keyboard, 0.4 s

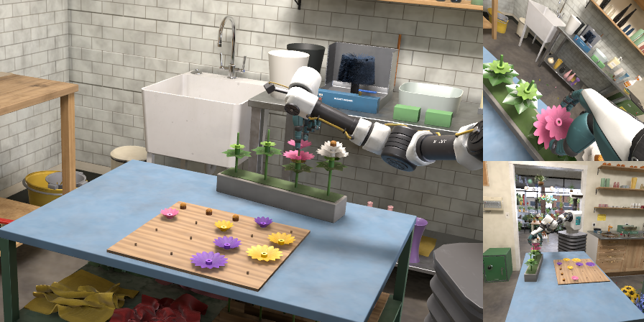R 205 594 1987, 0 100 1, 23 -1 97, 67, tips 15 5 124, 24 88 125, 6 88 125, -10 41 59, -22 40 53. Base. Camera 1702, 2 32 95, 100 -6 0

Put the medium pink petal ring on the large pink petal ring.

> a1 f19 x1 thumb 0 -8 0 index 1 4 0 middle 0 3 0
